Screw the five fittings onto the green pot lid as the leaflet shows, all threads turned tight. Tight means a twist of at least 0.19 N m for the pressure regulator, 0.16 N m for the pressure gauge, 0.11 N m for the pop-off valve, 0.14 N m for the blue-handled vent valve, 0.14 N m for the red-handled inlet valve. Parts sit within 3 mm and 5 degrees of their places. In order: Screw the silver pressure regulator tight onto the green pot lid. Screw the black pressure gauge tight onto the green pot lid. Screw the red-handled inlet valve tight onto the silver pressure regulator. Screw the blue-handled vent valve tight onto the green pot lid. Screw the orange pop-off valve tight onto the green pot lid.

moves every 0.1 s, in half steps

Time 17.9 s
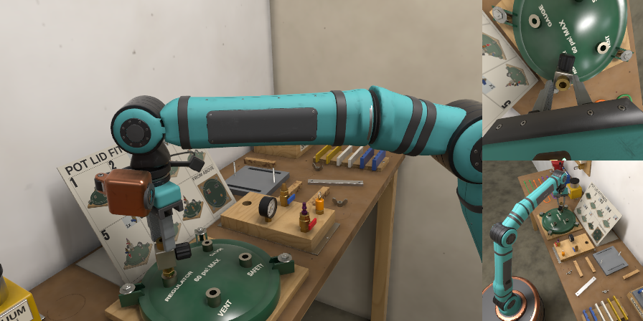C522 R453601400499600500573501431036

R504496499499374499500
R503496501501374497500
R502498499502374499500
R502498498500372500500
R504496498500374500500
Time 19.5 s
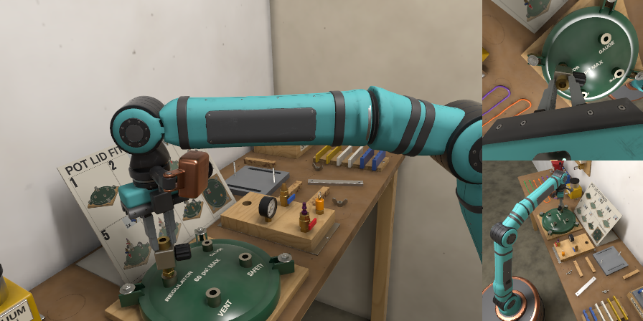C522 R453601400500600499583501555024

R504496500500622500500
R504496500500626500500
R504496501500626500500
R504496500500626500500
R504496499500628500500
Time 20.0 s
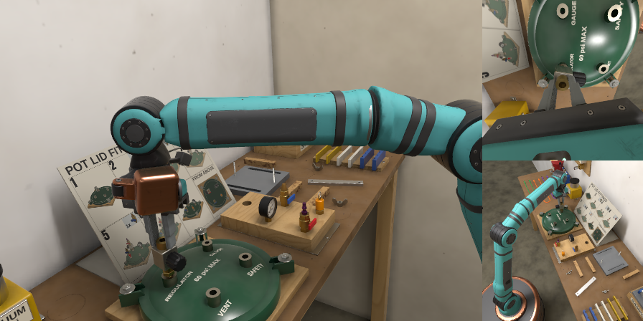C522 R453601400499600500594501466024

R504496500500628500500
R504496499500628500500
R504496501500626500500
R504496500500626500500
R504496500500626500500
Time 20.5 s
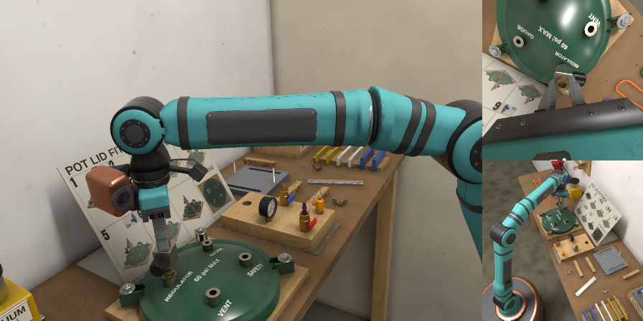C522 R453601400499600500514500401024

R504496501500628500500
R504496500500628500500
R504496499500628500500
R504496500500626500500
R504496499500626500500
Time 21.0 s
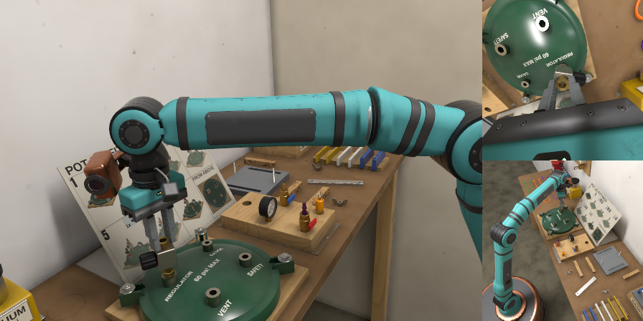C522 R453601400500600501432500426024

R504496498500626500500
R504496500500628500500
R504496500500628500500
R504496499500626500500
R504496500500626500500
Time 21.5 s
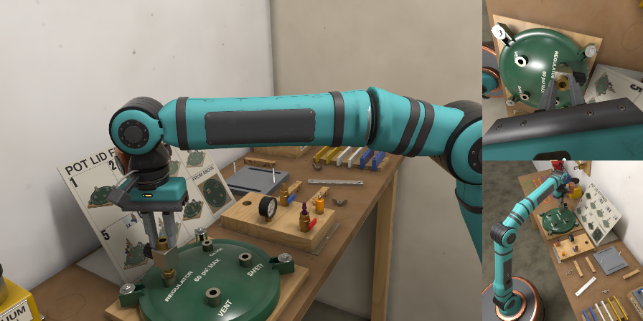C522 R453601400501600500401500515024

R504496499500626500500
R504496498500628500500
R504496499500626500500
R503496500500600500500
R503496499500558500500
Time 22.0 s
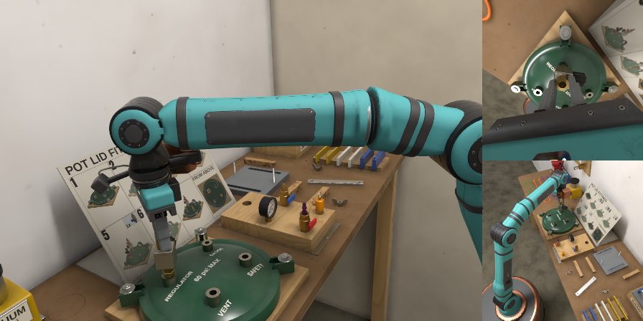C522 R453601400501600500463500593024

hold
hold
hold
R504496499500498500512
R504496499500494500500
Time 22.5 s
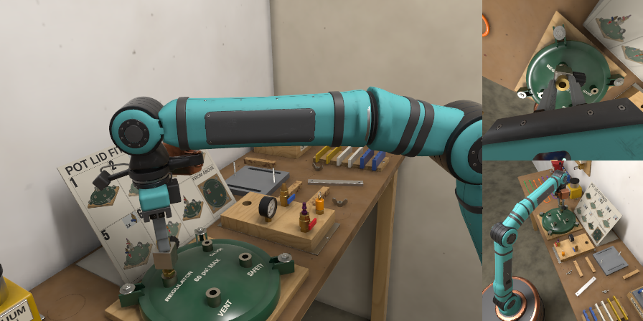C522 R453601400501600500472501596034

R504496499500482500500
R502498501500444500500
R502498501500404500500
R503496499499376502500
R503496500499368502500
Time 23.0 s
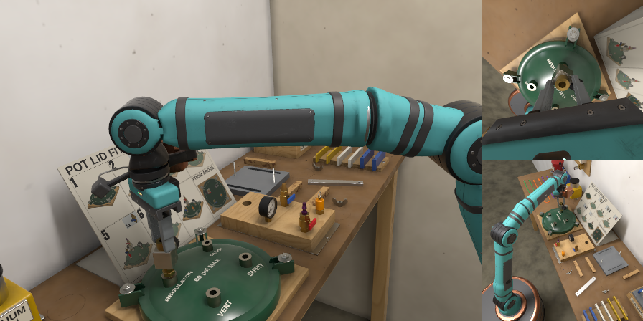C522 R453601400501600500430501571036

R504496499501364501500
R503498501501364502500
R504498499501364502500
R502496500500366500500
R502496500500366500500
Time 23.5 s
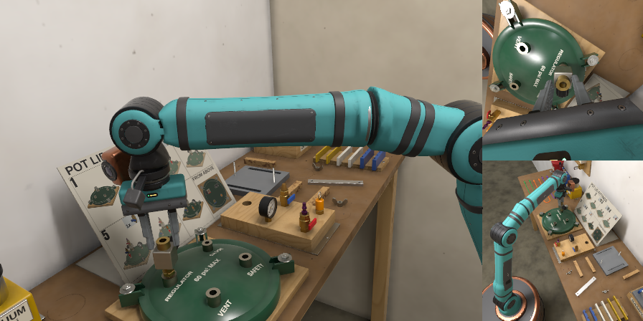C522 R453601400501600500403501475036

R502496499500364500500
R503496499499364502500
R503496500499364502500
R503496500498366501500
R503498501500366500500
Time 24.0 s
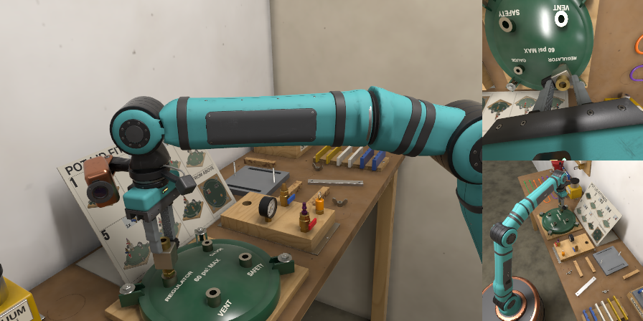C522 R453601400500600501473500404036

R504498499500364500500
R502496500500364500500
R502496498500364500500
R503496499500366500500
R503498499498366499500
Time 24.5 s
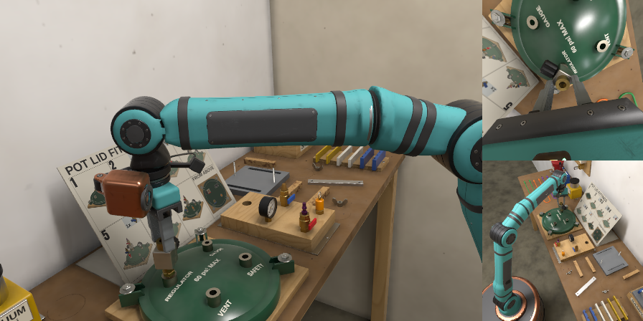C522 R453601400499600500570501429036

R503498500499364499500
R503498501500364500500
R504496499502364499500
R504496499502366500500
R502496498500364500500
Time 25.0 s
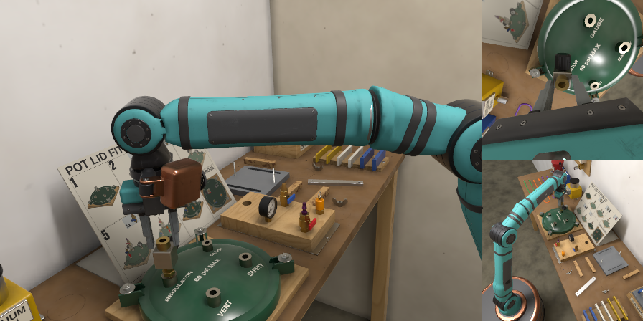C522 R453601400500600500597500525036

R502498499500364500500
R503496499500372500500
R503496500501412498500
R503496500502456499500
hold
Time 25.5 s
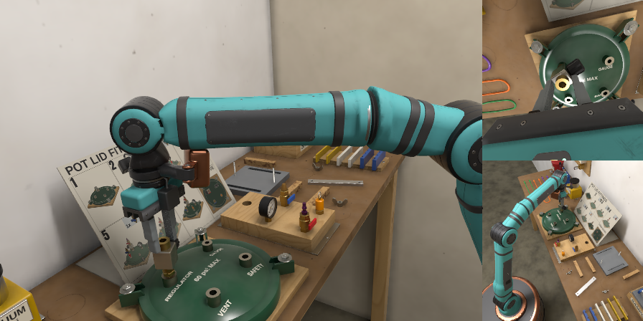C522 R453601400500600499549500587036

R504496498501498502464
hold
hold
hold
R504498500500508500500
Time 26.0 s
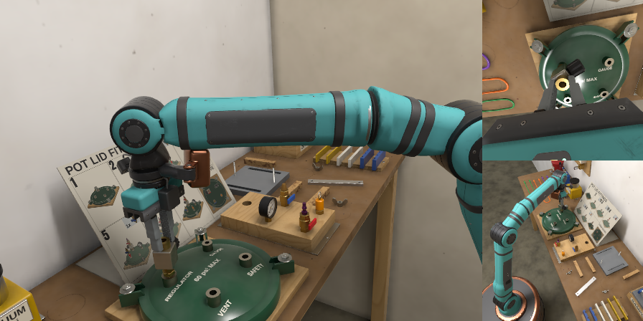C522 R453601400500600500548500588024

R503498501500544500500
R503498501500586500500
R503498501500616500500
R503498500500624500500
R503498500500626500500
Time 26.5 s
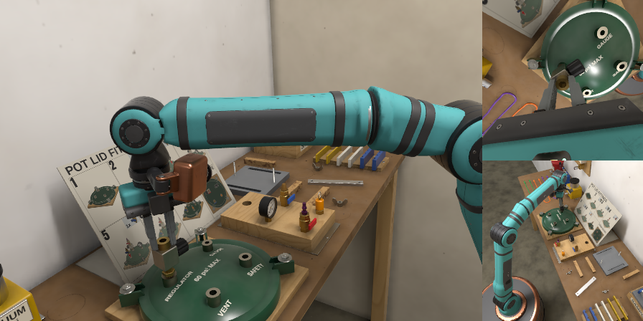C522 R453601400500600500594500535024

R504498500500626500500
R504498499500628500500
R504498500500628500500
R504498499500626500500
R504498501500626500500
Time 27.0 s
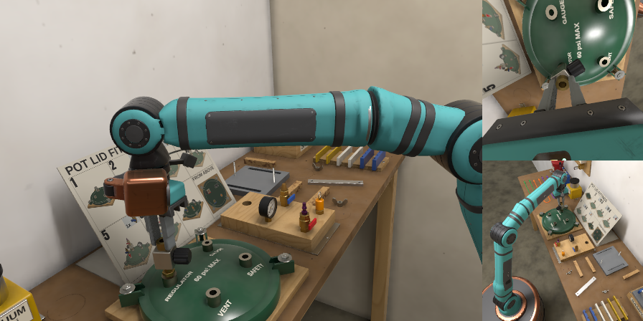C522 R453601400500600500581500442024

R504498500500626500500
R503498500500628500500
R504498501500628500500
R504498500500626500500
R504498499500626500500
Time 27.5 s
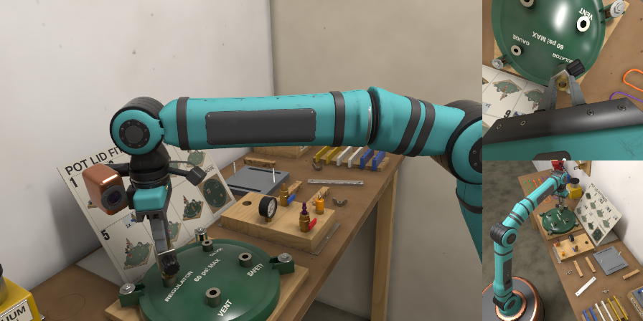C522 R453601400500600500497500400024

R504498500500626500500
R504498500500628500500
R504498501500628500500
R504498500500628500500
R504498499500626500500
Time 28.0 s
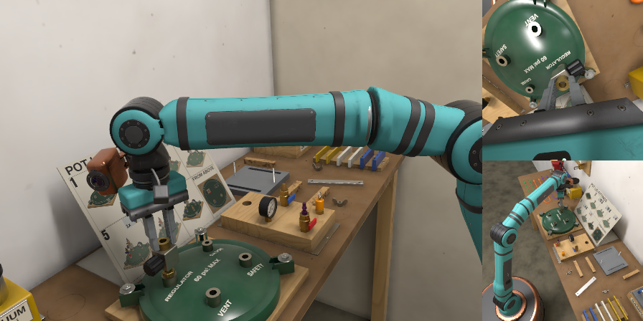C522 R453602400500600500420500439024

R504498498500626500500
R504498500500626500500
R504498499500628500500
R504498500500628500500
R504498499500626500500
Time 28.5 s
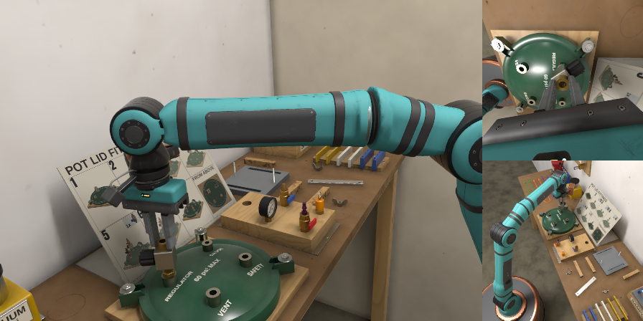C522 R453602400500600500405500533024

R504498499500626500500
R504498500500626500500
R504498499500620500500
R503498500500584500500
R503498499500542500500
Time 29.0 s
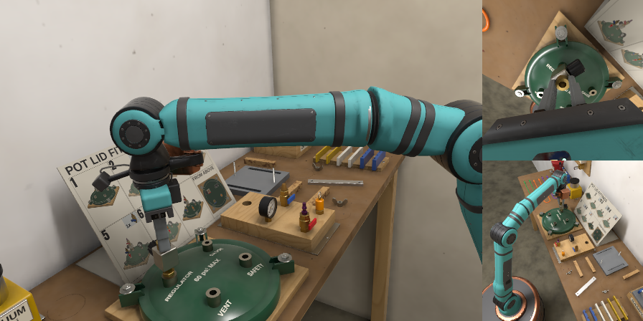C522 R453602400500600500470500595024

hold
hold
hold
R504498499500494500512
R504498499500482500500
R504498499500448500500
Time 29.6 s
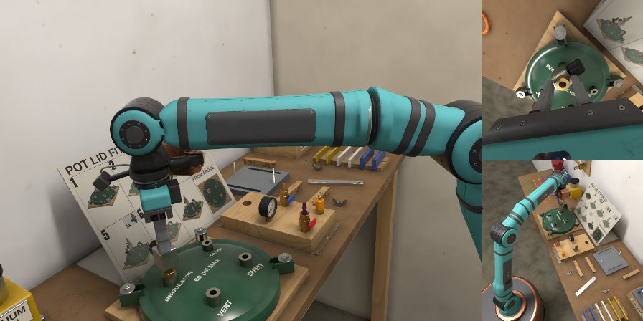C522 R453602400500600500470500595035

R503496499500410500500
R502496501500386500500
R503496499500376500500
R503496500500374500500
R504496499500374500500
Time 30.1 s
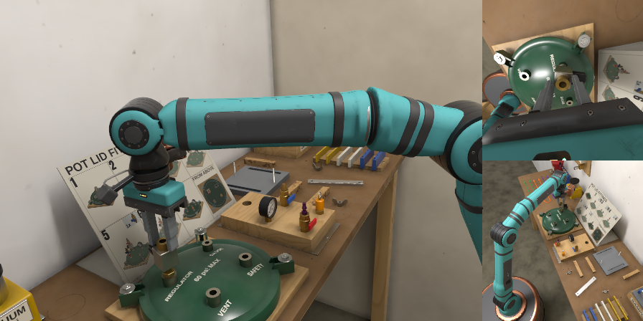C522 R453602400501600500409501542036

R502496499500374500500
R502498500500376502500
R502498500500376502500
R504496501500374502500
R504496500500374500500
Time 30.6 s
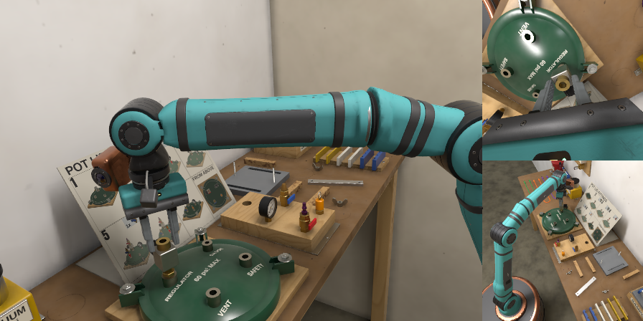C522 R453602400500600501414501449036

R503496499500374500500
R503498500499376499500
R503496500498376501500
R503496501498374501500
R504496499498374501500
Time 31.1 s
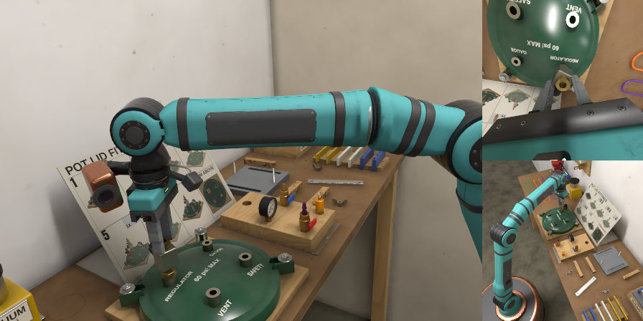C522 R453602400500600500493500400036

R502498498500374500500
R502498498500376500500
R503496499500374500500
R503496499500374500500
R503496500500374500500
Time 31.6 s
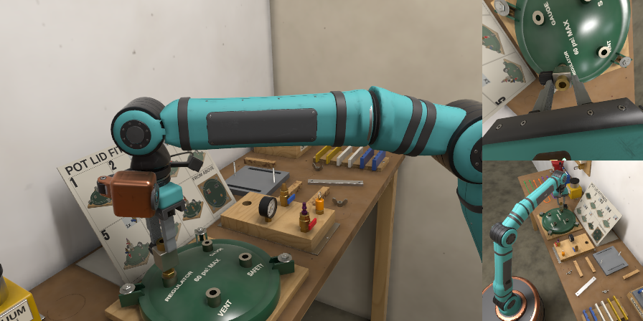C522 R453602400499600500572501431036

R503498500500376500500
R504496500500376500500
R504498499499382498500
R502496498500418498500
R502498498500458500500
